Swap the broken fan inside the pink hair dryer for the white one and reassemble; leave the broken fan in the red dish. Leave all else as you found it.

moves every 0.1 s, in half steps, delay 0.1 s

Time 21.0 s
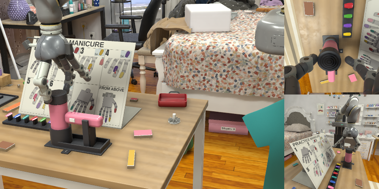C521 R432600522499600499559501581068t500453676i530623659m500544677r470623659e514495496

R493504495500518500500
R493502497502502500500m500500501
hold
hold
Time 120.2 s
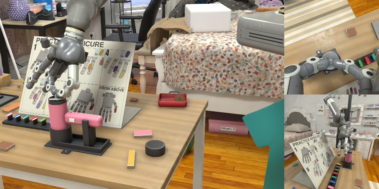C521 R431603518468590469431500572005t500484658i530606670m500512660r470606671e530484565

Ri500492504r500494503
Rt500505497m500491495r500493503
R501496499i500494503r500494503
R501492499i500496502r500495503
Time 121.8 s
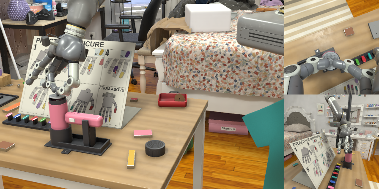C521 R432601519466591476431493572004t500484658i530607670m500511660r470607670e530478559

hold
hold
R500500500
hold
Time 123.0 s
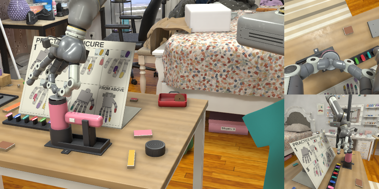C521 R432602519466591477431493572004t500484658i530607670m500511660r470607670e530478558

R500502497503500497500
R500502500504500496500
R497502500506500495500
R499502499506500495500
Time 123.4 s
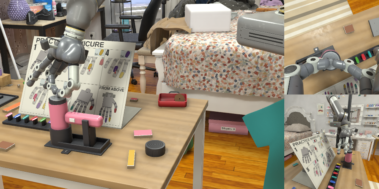C521 R432603519469593480431493572004t500484658i530607670m500511660r470607670e529479556

R499502499507500493500
R499500499507500493500
hold
hold
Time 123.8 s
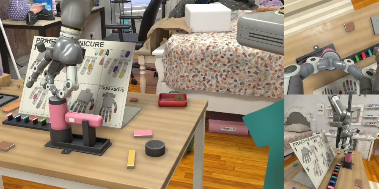C521 R431603519473595484431493572004t500484658i530607670m500511660r470607670e527479552

R500500500
hold
Rm500497498
Rt500501500m500499500
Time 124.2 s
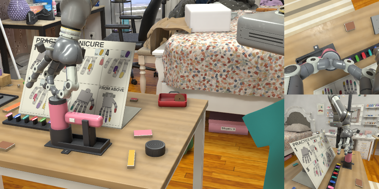C521 R431603519473595484431492572004t500484658i530607670m500511660r470607670e527479552

R501500501500498500500t500499500m500501500
R500500500t500497500m500502500
R500498500t500496500m500504500
R500492500500502500500t500493500i500507495m500509500r500507495
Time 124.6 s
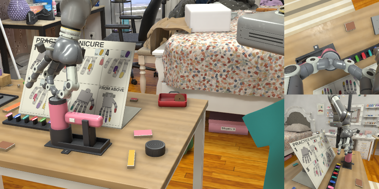C521 R431603519473595484430492571008t500482658i530607670m500513660r470607670e527479552

R500482500t500495500i500512492r500512492e505494506
R500470500i500513491m500505500r500513491
R501464501i500510492r500510492
R501470499i500507494r500506495
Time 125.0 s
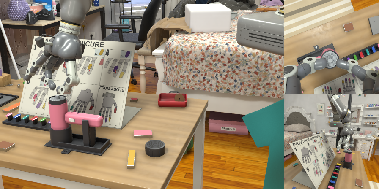C521 R431598519473595484431492572020t500477658i530619662m500520660r470619662e528477553

R500480500r500504496
R500490500
hold
Rr500501499
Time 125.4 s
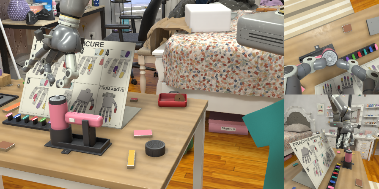C521 R431594519473595484431492572020t500477658i530624657m500520660r470624657e530475553

hold
Rm500501500
Rt500493508m500508507
Rt500474518m500530518
Rt500448520m500548519
Rt500444512i500501499m500555511
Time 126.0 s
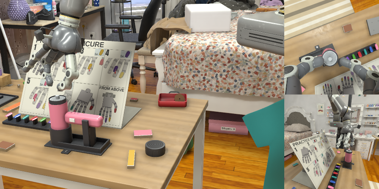C521 R431594519473595484431492572069t500455675i530624657m500547678r470624657e530475553

Rt500453501
Rm500525497
Rt500487496
hold
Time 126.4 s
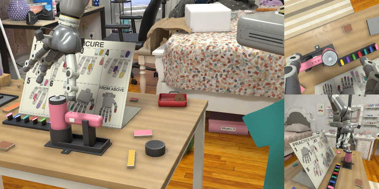C521 R431594519473595484431492572152t500409677i530625657m500589679r470624657e530475553

R501498501501494501500t500502499m500497499
R501498501511460506500t500511500m500488500
R500500500522426512500t500511500
R499500499525412515500t500511499m500489499
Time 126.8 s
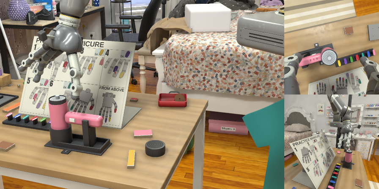C521 R432594519473595484417486555143t500415676i530625657m500582679r470624657e530475554

R500500500525410515500t500508499m500490499
R501500501526410514500t500507500m500489500
R501500501528410515500t500506500m500488500
R499498499526410516500t500506500m500488500
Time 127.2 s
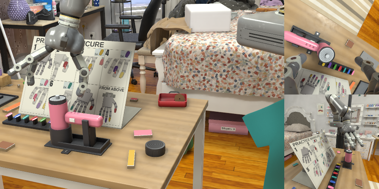C521 R432594519473595484408470475118t500426676i530625657m500567678r470624657e530479560

R500500500524416513500t500507500m500488500
R506502500515446508500t500508500m500488500
R514504498507478502500t500509500m500488500e504502510
R529508492507486499500t500509500m500489500
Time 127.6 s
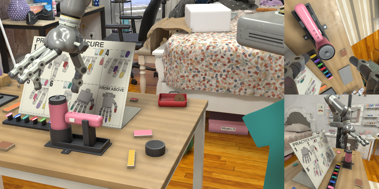C521 R433595519474595484430470436095t500434676i530625657m500552678r470624657e531480563

R541512489507482499500t500509500m500495500
R553514483509476497500t500509500m500496500
R566520482510472496500t500510500
R570522481513468496500t500510500
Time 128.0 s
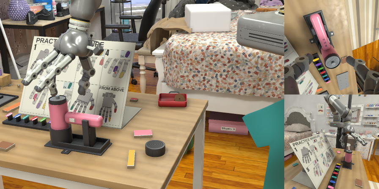C521 R445598516477596486442476422079t500444676i530625657m500546678r470624657e533476563

R574522480513466496500t500498500
R574522480511466495500t500501500i500498502m500494500r500498502
R574522480511466495500t500503499i500500501m500500501r500501500
R574522480510466493500t500504499m500501500
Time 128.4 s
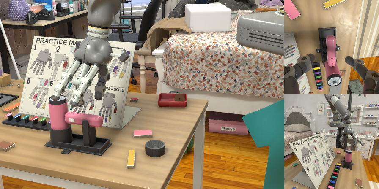C521 R461603512483598490465485408073t500447676i530624657m500543678r470624658e535471561

R574522480510466493500t500505500
R574522480510466493500t500504500
R573522481510464493500i500502498e500494492
R573522481509464492500
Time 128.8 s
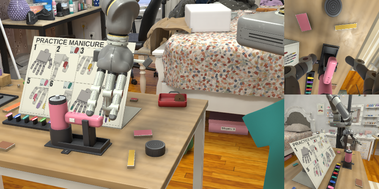C521 R478608507489599494491493401071t500451676i530623659m500545678r470625656e536469558

R574522480507466493500
R573522478507466493500
R571524480506466492500
R564530484506470492500
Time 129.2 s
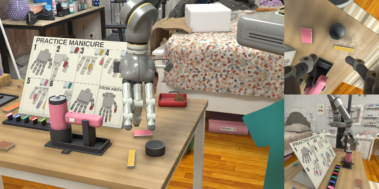C521 R494614503495600498518498402070t500452676i530623659m500546678r470625656e535468555

R556536486504474493500
R543536487503480494500
R530532491502486496500
R516526496
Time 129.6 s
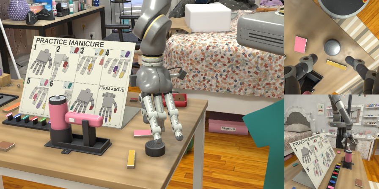C521 R504621501500600500534500406070t500452676i530623659m500546678r470625656e531471551

R506520500500498500500
R501510499
hold
hold
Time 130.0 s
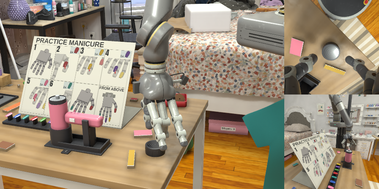C521 R505624501500600500535500406070t500452676i530623659m500546678r470625656e530473550

hold
hold
R499510501
R500520503
R500530503
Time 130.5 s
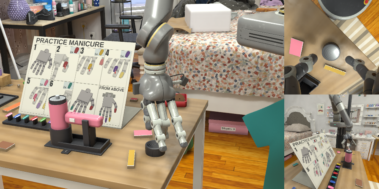C521 R505626501500600500535500406070t500452676i530623659m500546678r470625656e529474549

R500538500
R501538501501500499500
R500534500
R499524501
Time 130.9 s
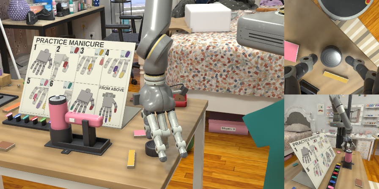C521 R505634501501600501535500406070t500452676i530623659m500546678r470625656e525480547

R501514501t500504500i500502498m500496500
Rt500505500m500495500
Rt500505500m500495500
Rt500505500m500495500
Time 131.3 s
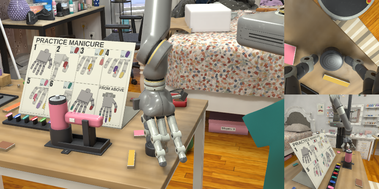C521 R505636501500600501534500406062t500456676i530622659m500541678r470625656e525482547

Rt500505500m500495500
Rt500505500m500495500
Rt500505500m500495500
Rt500502499i500502498m500496499r500499501
Rt500505499i500499500m500490498r500496504
Rt500509498i500495504m500485496r500493506
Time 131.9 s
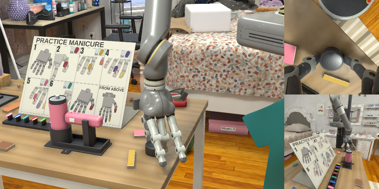C521 R505636501500600501535500406055t500460676i530621660m500538678r470624657e525482547

Ri500493506m500485496r500492507
Rt500511498i500494505m500485497r500490508
Ri500495503r500492506
Ri500495503r500493505
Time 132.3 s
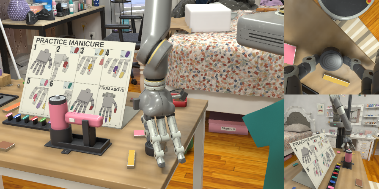C521 R505636501500600501535500406053t500460676i530611668m500537678r470613667e525482547

R500494500
R500486500
R497472500i500504497r500498502e512482516
R494456500
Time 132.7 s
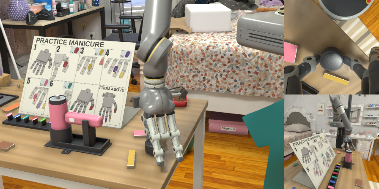C521 R505633501500600501535500406053t500461676i530603674m500537678r470609670e526479548

R487438504
R481424504
R477414505
R472406505
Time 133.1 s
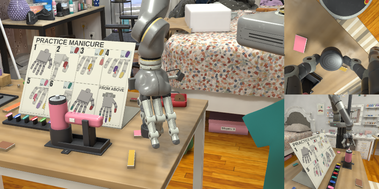C521 R502619502500600501535501406053t500461676i530602674m500537678r470606671e531472551

R466406507
R460412507
R449426510
R437442512
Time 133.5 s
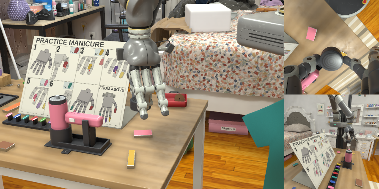C521 R492597503500600500535500406053t500461676i530602674m500537678r470606672e541460556

R423460515e491516514
R412476517e477530508
R403490520
R399496518499500501500
